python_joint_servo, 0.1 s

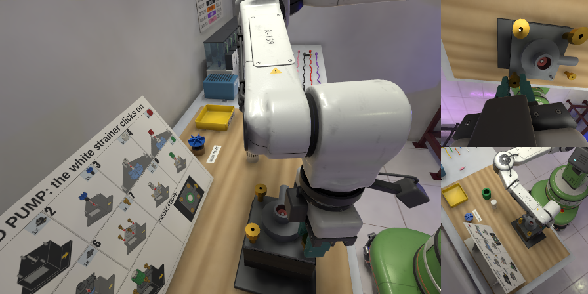R joints 15 90 -107 113 -96 74 -93, 620 247 144, 0 0 -100, 21 -98 0, 24. Torso joints 450. Base. Camera 691 446 494, 23 -74 -63, -97 -21 -10
arm.servo_j([0.254, 1.578, -1.870, 1.971, -1.681, 1.296, -1.624])
arm.gripper.move(0.024)
torso.move(0.450)
base.move(0.000, 0.000, 0.000)

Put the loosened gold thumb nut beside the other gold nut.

arm.servo_j([0.266, 1.600, -1.847, 1.986, -1.653, 1.310, -1.611])
arm.gripper.move(0.012)
